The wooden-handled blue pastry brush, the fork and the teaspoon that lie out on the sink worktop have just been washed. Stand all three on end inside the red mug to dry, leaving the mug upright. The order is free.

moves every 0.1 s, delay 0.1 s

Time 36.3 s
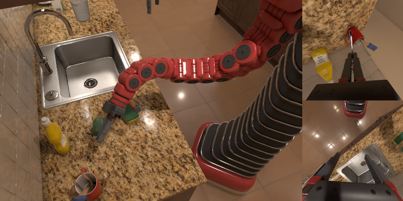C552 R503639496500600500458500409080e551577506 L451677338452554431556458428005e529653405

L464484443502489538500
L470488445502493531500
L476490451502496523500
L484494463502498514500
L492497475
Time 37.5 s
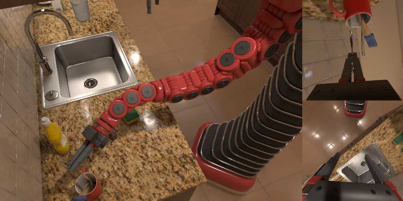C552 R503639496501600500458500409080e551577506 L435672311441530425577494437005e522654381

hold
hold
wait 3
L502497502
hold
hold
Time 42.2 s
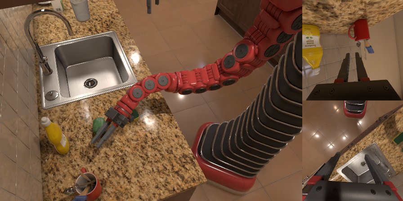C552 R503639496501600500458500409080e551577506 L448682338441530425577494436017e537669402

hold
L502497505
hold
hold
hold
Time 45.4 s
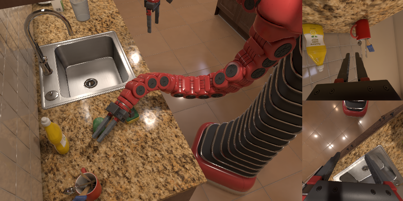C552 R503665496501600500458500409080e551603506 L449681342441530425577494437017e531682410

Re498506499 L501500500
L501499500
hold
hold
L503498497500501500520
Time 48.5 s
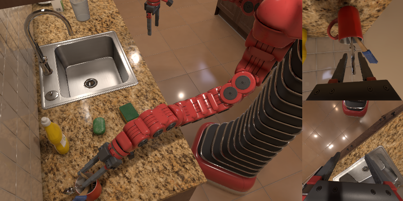C552 R503668496500600500458500409080e551606506 L441686307424546454551498414034e530673366

L480512488
L481510488
L484508489
L487508491
L490505493
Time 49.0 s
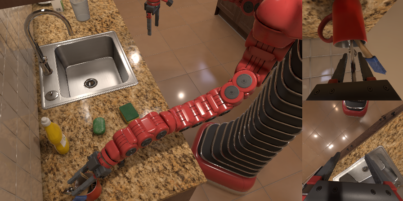C552 R503668496500600500458500409080e551606506 L432691301424546454551498414034e527669358

L493502495
L497501497
hold
hold
hold
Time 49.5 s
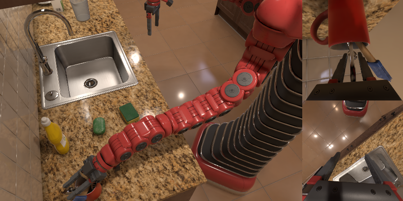C552 R503668496500600500458500409080e551606506 L429693299424546454551499414033e525667354

R501499500 L501499500500500500488
hold
hold
hold
hold
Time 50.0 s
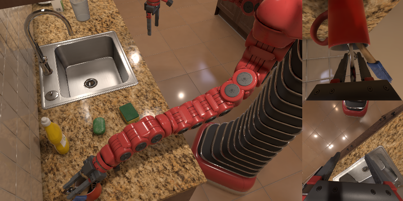C552 R503669496501600500458500409080e551606506 L429693299424546454551498414028e525667354

L502497500
L502497500500500500490
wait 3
L501496500
L500494500
L499491500
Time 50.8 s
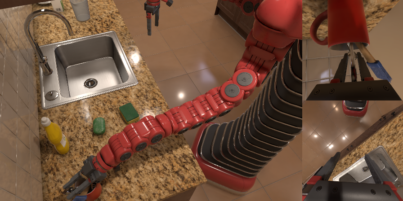C552 R503669496501600500458500409080e551606506 L429693299424546454551498414027e525667354

L499488501499500501500
L499486501499500502500
L499484501499501502500
L499483500498501503500
L499483500498501504500
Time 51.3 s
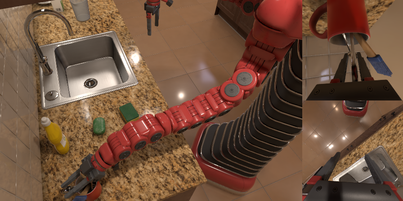C552 R503669496501600500458500409080e551606506 L428690299424545454551498414027e524665354

L499483501497502506500
L499483502496503508500e506504499
L500482502493504512500e511511500
L501482503491505515500
L503487503490506517500
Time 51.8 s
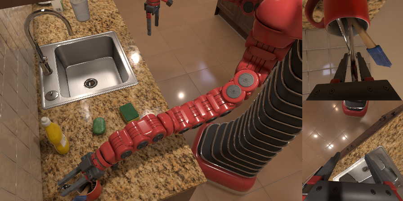C552 R503669496501600500458500409080e551606506 L427683299419536454549499413027e526666354

L504491505490507519500
L505493504490506518500
L507495504491505516500
L508500504493504513500
L509505505495503510500
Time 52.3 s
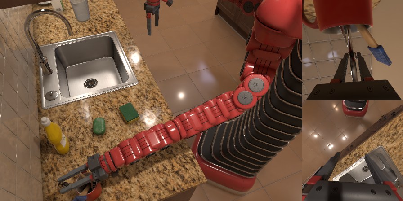C552 R503669496501600500458500409080e551606506 L427680300410512457543498410027e534671351

L509510505496503507500
L508511504
L507512505
R502499501 L506510505
L505511505
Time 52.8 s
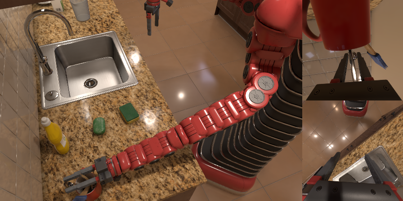C552 R503669496501600500458500409080e551606506 L430683302408499461539496408027e538667345

L504509504
L503508504
R501499500 L503507503
L503506502
L503504501
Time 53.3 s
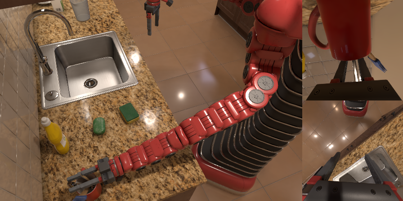C552 R503669496501600500458500409080e551606506 L431688304408499461539496408027e538669345

L502502501
hold
R502499501
L502499501
hold
L502498501
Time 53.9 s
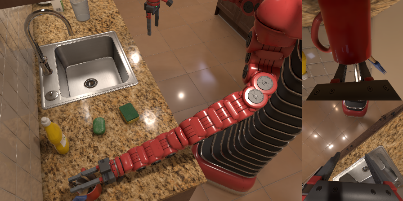C552 R503669496501600500458500409080e551606506 L431689304408499461539496408027e538670345

hold
L502498501500500500510
L502498501500500500508
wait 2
Le500507503
Le501514506
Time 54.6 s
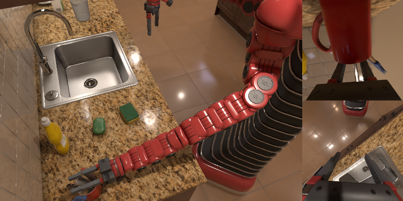C552 R503669496500600500458500409080e551606506 L431689304408499461539496408035e538670345

L501498500e502519510
Le501519511
Le499518511
hold
Le499512510
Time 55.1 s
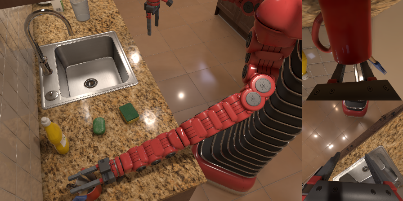C552 R503669496500600500458500409080e551606506 L431689304408499461539496408035e539675348

Le498512510
hold
L503499500e498511508
Le498510508
hold
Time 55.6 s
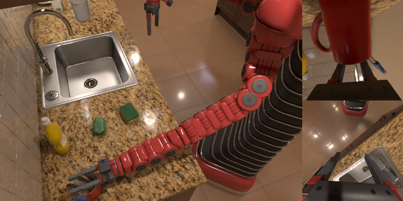C552 R503669496500600500458500409080e551606506 L431690304408499461539496408035e539679351

hold
Le497507506
hold
hold
Le497507506
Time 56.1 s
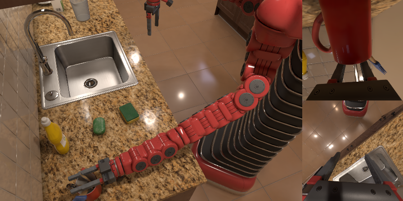C552 R503669496500600500458500409080e551606506 L431690304408499461539496408035e538682353

hold
hold
Le497509506
hold
hold
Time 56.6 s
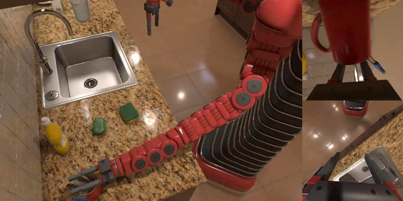C552 R503669496501600500458500409080e551606506 L431690304408499461539496408035e538684354

hold
Le497506504
hold
Le497508506
hold
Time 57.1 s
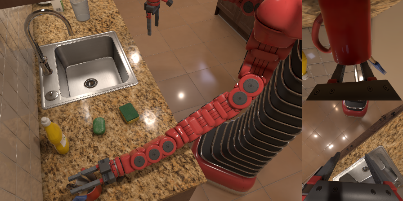C552 R503669496500600500458500409080e551606506 L431690304408499461539496408035e537686356

hold
Le498507504
hold
hold
Le497506502
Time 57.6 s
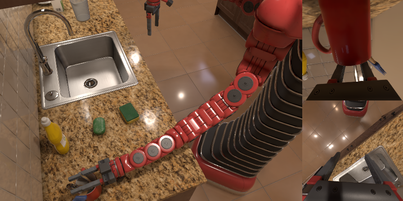C552 R503669496500600500458500409080e551606506 L431690304408499461539496408035e537688357

L503496501
L506495503
L511495506
L519496509
L527495512
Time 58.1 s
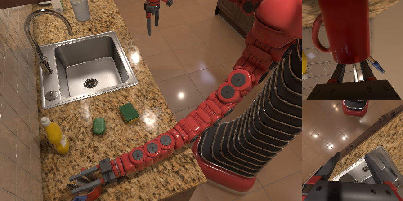C552 R503669496501600500458500409080e551606506 L432690304408499461539496408035e538691358

R502499501 L534495515
L538490517
L540489518
L539486518501500500500e522513526
L538484516502500497500
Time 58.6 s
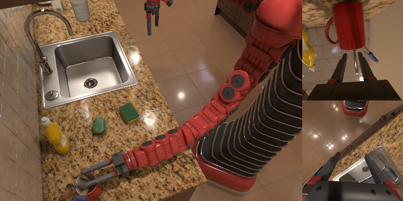C552 R503669496501600500458500409080e551606506 L444688310408499461539496408035e548698364

L536480515503500494500
L535478512504500490500e507489516
L533475509505500489500e511486497
L528475508506499489500e512484483
L521476507505499491500e510484480
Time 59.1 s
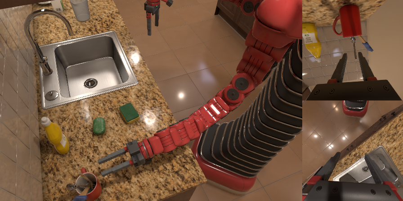C552 R503669496501600500458500409080e551606506 L458681316408510461539496408035e553697372

L514480506503500494500
L508486504
L505492502501501498500
hold
hold
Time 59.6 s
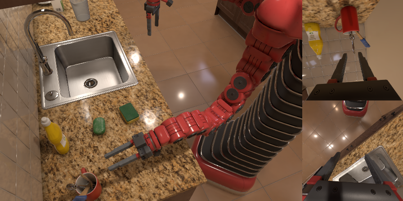C552 R503669496501600500458500409080e551606506 L464674318410519461539496408035e556693367

hold
hold
L501499501
hold
hold
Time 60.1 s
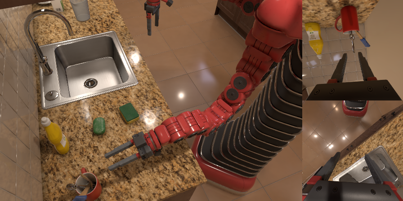C552 R503669496501600500458500409080e551606506 L464674318410520461539496408035e556692366

hold
hold
hold
hold
hold
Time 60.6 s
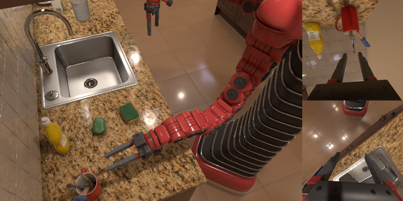C552 R503669496501600500458500409080e551606506 L464674318410520461539496408035e556692367

done
